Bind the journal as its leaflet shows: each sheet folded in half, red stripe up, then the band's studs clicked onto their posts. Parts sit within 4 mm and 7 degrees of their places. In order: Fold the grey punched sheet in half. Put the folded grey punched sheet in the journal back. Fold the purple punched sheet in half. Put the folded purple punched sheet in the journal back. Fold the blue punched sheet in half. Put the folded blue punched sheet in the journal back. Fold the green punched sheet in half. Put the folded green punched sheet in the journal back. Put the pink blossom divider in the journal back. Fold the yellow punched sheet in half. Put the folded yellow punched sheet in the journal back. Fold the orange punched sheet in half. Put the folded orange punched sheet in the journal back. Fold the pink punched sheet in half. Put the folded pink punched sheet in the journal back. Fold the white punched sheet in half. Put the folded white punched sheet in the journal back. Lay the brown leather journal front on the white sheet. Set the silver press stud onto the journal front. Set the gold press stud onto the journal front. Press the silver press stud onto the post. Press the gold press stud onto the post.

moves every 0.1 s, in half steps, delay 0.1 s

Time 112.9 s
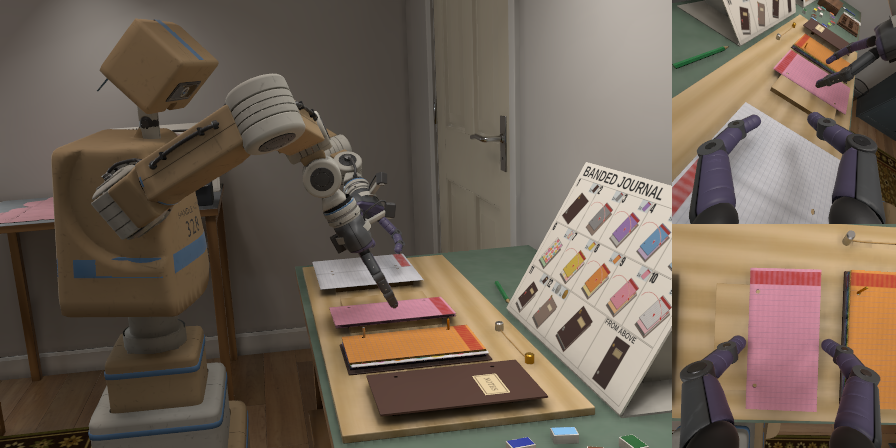C512 R516593554542591505512500401090t500447646i500553647e474509503 L521586613529556423423465446054t500536646i500465646e462526704

L522506591507498503500
L523508593507498503500
L520510590504496501500
L522516589504496501500e487502519
L520522582507496503500e492504512
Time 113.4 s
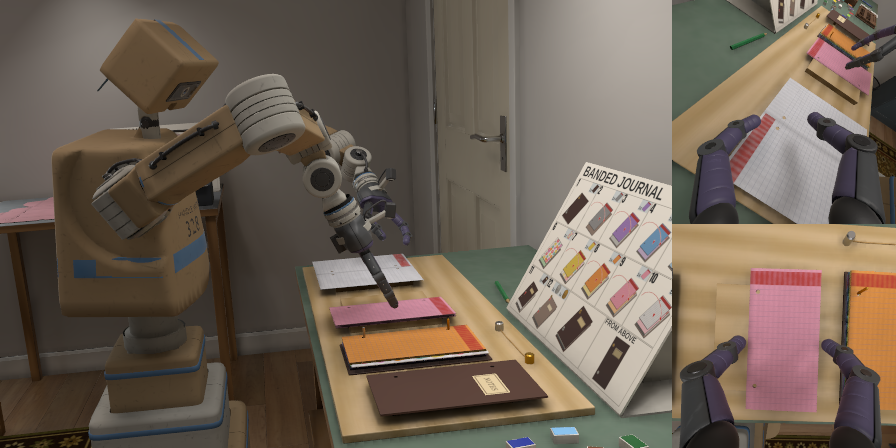C512 R516593554542590505512500401090t500447646i500553647e474509503 L527590638530560426426466442054t500536646i500465646e456526713

L512512549
hold
L498498500
hold
hold
hold
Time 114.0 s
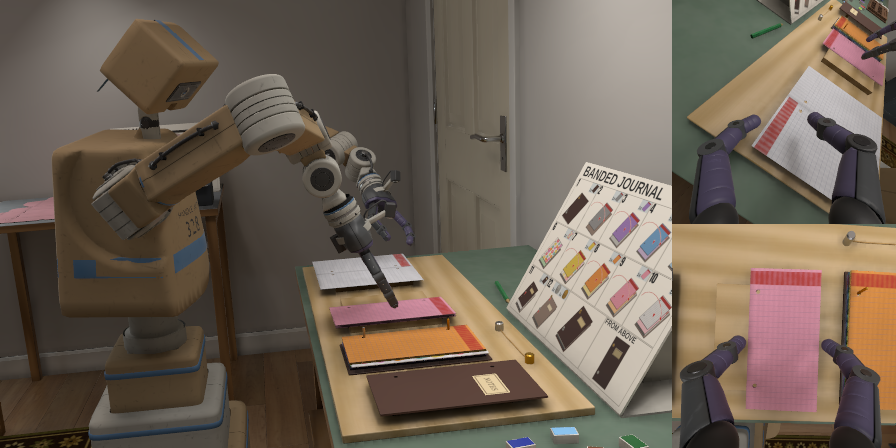C512 R516593554542590505512500401090t500447646i500553647e474509503 L528592642530562427426467441054t500536646i500465646e455527714

R498498498 L497498496
R497500496
hold
L498496498
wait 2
R500516498
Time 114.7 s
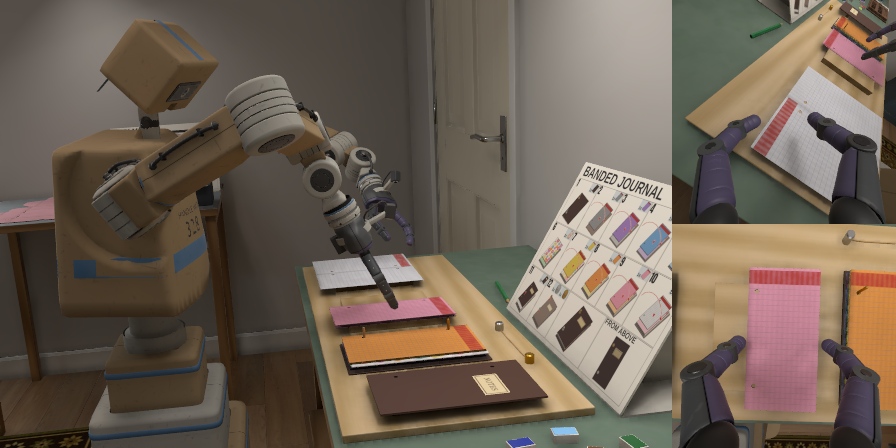C512 R516594554542590505512500401090t500447646i500553647e474510503 L528592642530562427426467441054t500536646i500465646e456527714

R502536498
R500530498
R498516498
hold
hold
